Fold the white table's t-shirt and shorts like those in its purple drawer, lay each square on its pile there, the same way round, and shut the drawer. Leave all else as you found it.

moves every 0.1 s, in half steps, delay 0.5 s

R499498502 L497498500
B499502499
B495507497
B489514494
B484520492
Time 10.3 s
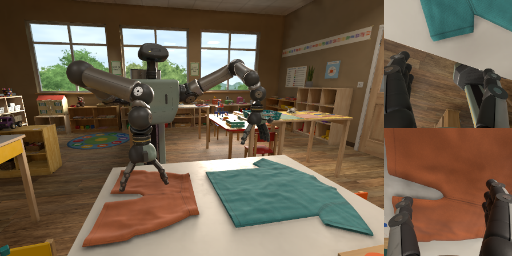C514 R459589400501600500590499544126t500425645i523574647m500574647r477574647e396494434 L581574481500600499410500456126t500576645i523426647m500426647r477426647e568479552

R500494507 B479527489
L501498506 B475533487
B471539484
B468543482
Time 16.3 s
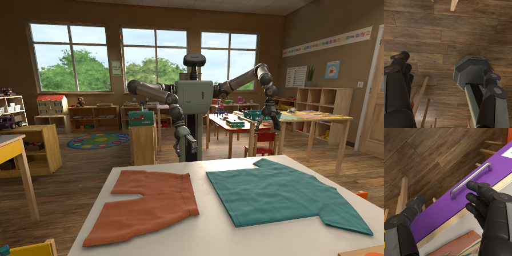C514 R495599498530587462584457467068t500452645i523537647m500537647r477537647e409511554 L622574544500600499401500483126t500576645i523426647m500426647r477426647e629479616

R518512501487524483500t500505500
R518514501487524483500t500504500i500499500m500499500r500499500
R520514502487524483500t500513498i500494499m500494499r500494499
R520514500487524481500t500502500i500501500m500501500r500501500e519530493
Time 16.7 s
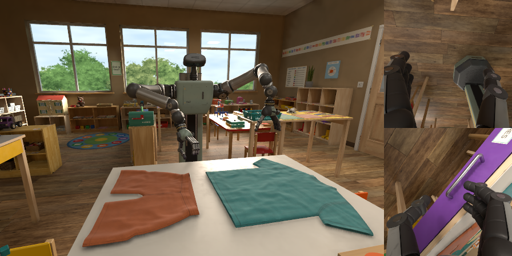C514 R499601498533580450572445458060t500458645i523536647m500536647r477536647e407517554 L622574544500600499401500483126t500576645i523426647m500426647r477426647e629479616

R520514502487524481500
R518512501487522483500
R518514501487522483500
R520512500487524481500
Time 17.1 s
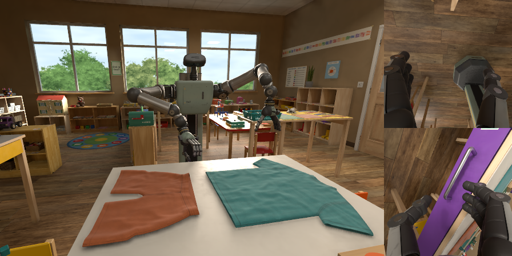C514 R503605498532571437556433452054t500462645i523534647m500534647r477534647e409524553 L622574544500600499401500483126t500576645i523426647m500426647r477426647e629479616

R520512500487524481500
R520514502487524483500e544526490
R518514501487524483500e551520489
R518510501489522484500e550518491
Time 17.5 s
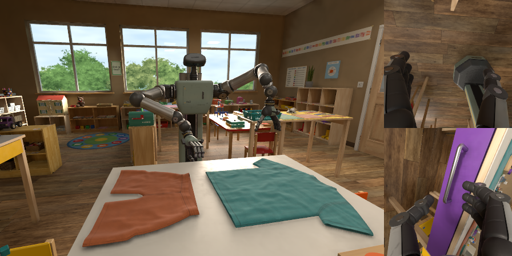C514 R508608497527560425535421450053t500464645i523535647m500535647r477535647e414531552 L622574544500600499401500483126t500576645i523426647m500426647r477426647e629479616

R510506502492514488500
hold
R498498500
hold
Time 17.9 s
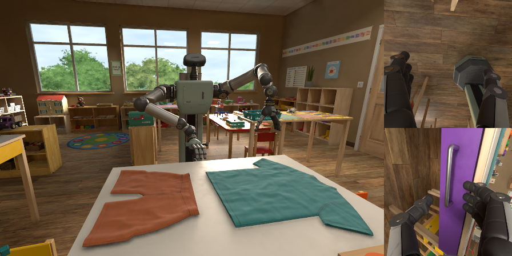C514 R512611497519549415515413453053t500464645i523535647m500535647r477535647e422537550 L622574544500600499401500483126t500576645i523426647m500426647r477426647e629479616

hold
R500498502
hold
R499496504
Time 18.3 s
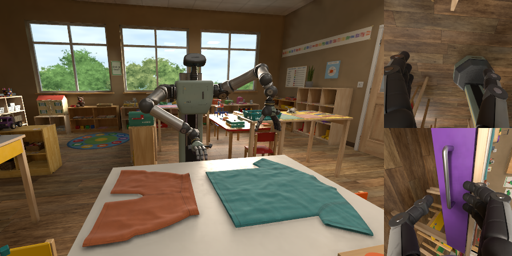C514 R513612497516545412508411456053t500464645i523535647m500535647r477535647e427538549 L622574544500600499401500483126t500576645i523426647m500426647r477426647e629479616

hold
R498498502
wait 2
R498500500t500501500i500499500m500499500r500499500
R499502496t500506499i500497500m500497500r500497500
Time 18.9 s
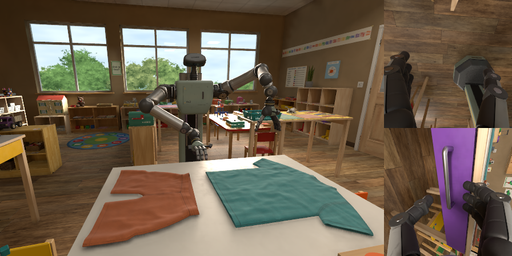C514 R513612497516545412508411456053t500464645i523535647m500535647r477535647e427538549 L622574544500600499401500483126t500576645i523426647m500426647r477426647e629479616

R499502492t500502500i500499500m500499500r500499500
R499502492t500507499i500496500m500496500r500496500
R501504492t500499500i500499500m500499500r500499500
R501504492
R500504490i500501500m500501500r500501500
R500502490
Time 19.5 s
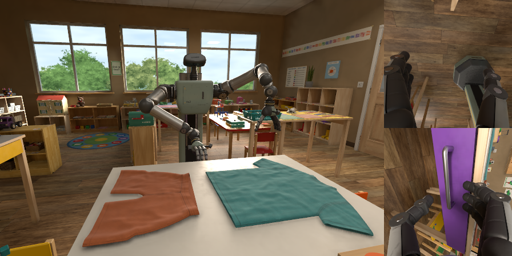C514 R513612496516545412508411456050t500466645i523534647m500534647r477534647e427538549 L622574544500600499401500483126t500576645i523426647m500426647r477426647e629479616

R499504492
R499502492
R499502492
R501504492
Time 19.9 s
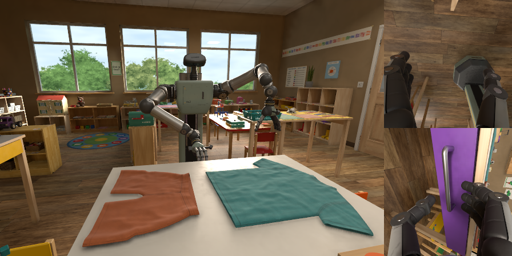C514 R514613494516545412508411456048t500467645i523532647m500532647r477532647e428538549 L622574544500600499401500483126t500576645i523426647m500426647r477426647e629479616

R501504492
R499504492
R499502492
R499504492
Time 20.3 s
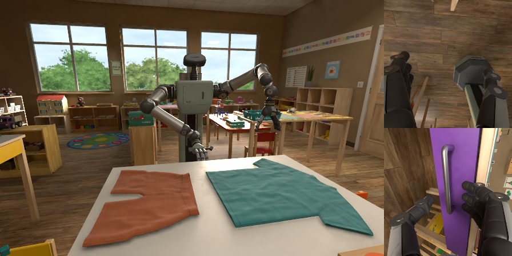C514 R514615491516545412508411456049t500466645i523533647m500533647r477533647e429539549 L622574544500600499401500483126t500576645i523426647m500426647r477426647e629479616

R499504492
R499504492
R499504492
R499502492
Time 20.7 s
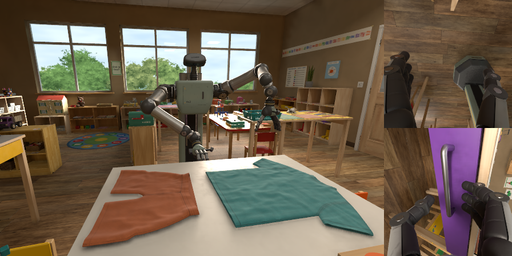C514 R515616489516545412508411456049t500466645i523533647m500533647r477533647e430539549 L622574544500600499401500483126t500576645i523426647m500426647r477426647e629479616

R499502492
R501504492
R501504492
R499504492
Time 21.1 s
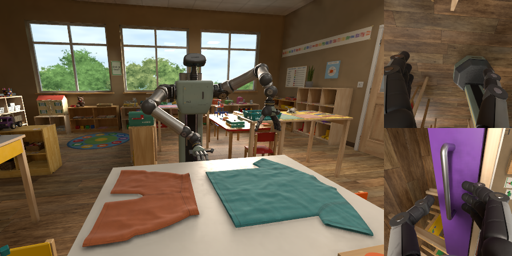C514 R515617487516545412508411456049t500466645i523533647m500533647r477533647e431540549 L622574544500600499401500483126t500576645i523426647m500426647r477426647e629479616

R499502492500500500500
R499502492
hold
R500500500
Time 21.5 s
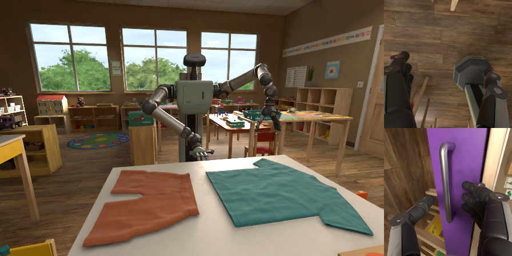C514 R515618485516545412508411456049t500466645i523533647m500533647r477533647e432541549 L622574544500600499401500483126t500576645i523426647m500426647r477426647e629479616

hold
hold
hold
hold
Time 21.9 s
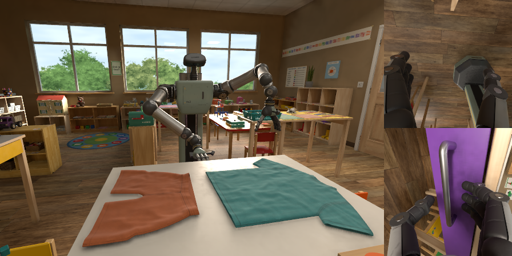C514 R516619483516545412508411455049t500466645i523533647m500533647r477533647e433541549 L622574544500600499401500483126t500576645i523426647m500426647r477426647e629479616

hold
R496498499
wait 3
R500496502t500503500i500496500m500496500r500496500
R502496502t500504500i500495500m500495500r500495500
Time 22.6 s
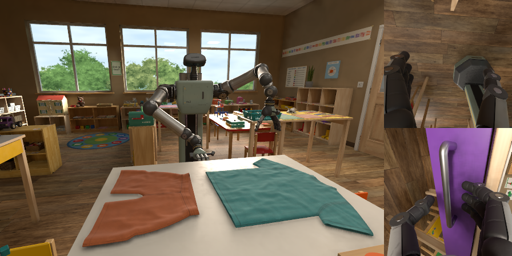C514 R516619483516545412508411455049t500466645i523533647m500533647r477533647e433541549 L622574544500600499401500483126t500576645i523426647m500426647r477426647e629479616

Rt500504500i500495500m500495500r500495500
Rt500504500i500495500m500495500r500495500
Rt500504500i500495500m500495500r500495500
Rt500504500i500495500m500495500r500495500
Rt500504500i500495500m500495500r500495500
Rt500504500i500495500m500495500r500495500
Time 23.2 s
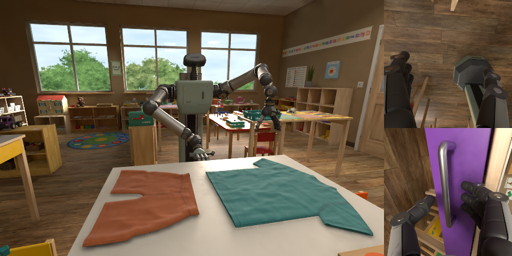C514 R516619483516545412508411455043t500469645i523529647m500529647r477529647e433541549 L622574544500600499401500483126t500576645i523426647m500426647r477426647e629479616

Rt500504500i500495500m500495500r500495500
Rt500504500i500495500m500495500r500495500
Rt500504500i500495500m500495500r500495500
Rt500504500i500495500m500495500r500495500
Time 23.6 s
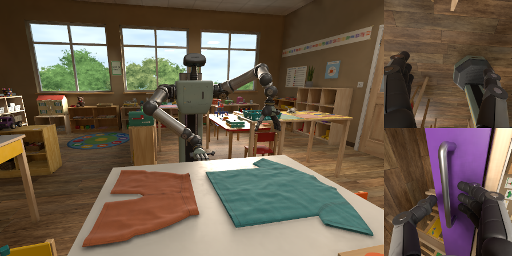C514 R516619483516545412508411455034t500472645i523524647m500524647r477524647e433541549 L622574544500600499401500483126t500576645i523426647m500426647r477426647e629479616

Rt500504500i500495500m500495500r500495500
Rt500504500i500495500m500495500r500495500
Rt500504500i500495500m500495500r500495500
Rt500504501i500495500m500495500r500495500
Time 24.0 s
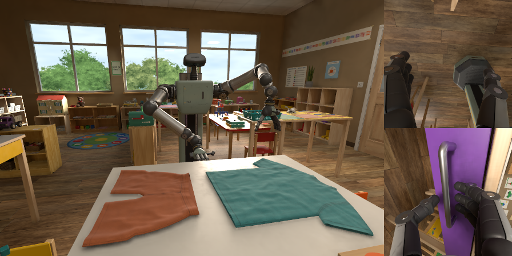C514 R516619483516545412508411455024t500476645i523518647m500518647r477518647e433541549 L622574544500600499401500483126t500576645i523426647m500426647r477426647e629479616

Rt500504501i500495500m500495500r500495500
Rt500504500i500494500m500494500r500494500
Rt500501499i500499499m500499499r500499499
Rt500511495i500494497m500494497r500494497
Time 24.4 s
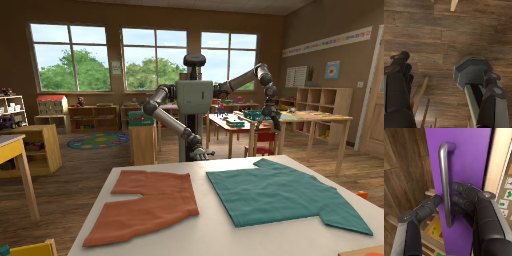C514 R516619483516545412508411455015t500481645i523513647m500513647r477513647e433541549 L622574544500600499401500483126t500576645i523426647m500426647r477426647e629479616

Rt500521489i500489494m500489494r500489494
Rt500526486i500486493m500486493r500486493
hold
Ri500486494m500486494
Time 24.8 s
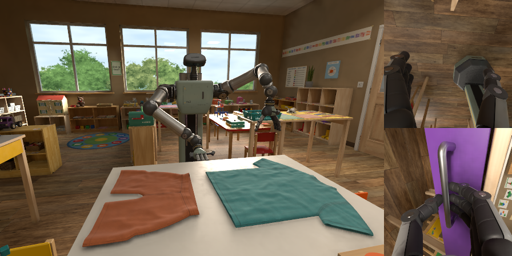C514 R516619483516545412508411456009t500483645i523509647m500509647r477509647e433541549 L622574544500600499401500483126t500576645i523426647m500426647r477426647e629479616

hold
Rt500524488
hold
R497496506
R496496509
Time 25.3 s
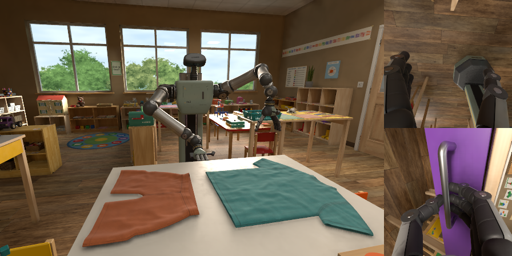C514 R516619483516545412508411456005t500486644i523508646m500508646r477508646e433541549 L622574544500600499401500483126t500576645i523426647m500426647r477426647e629479616

R496496513
R494498521
R493498529
R493496537
R493496541
R490496545
R489496551
R488498557
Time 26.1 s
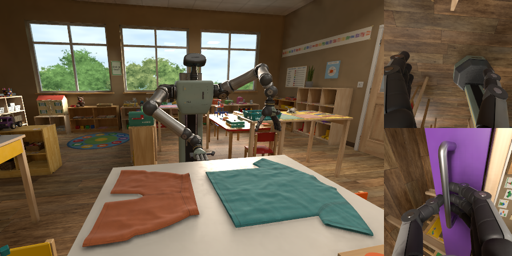C514 R516619483516545412508411456005t500486644i523509647m500509647r477509647e432541549 L622574544500600499401499483126t500576645i523426647m500426647r477426647e629479616

R488498559
R487496561
R487496561
R487496561
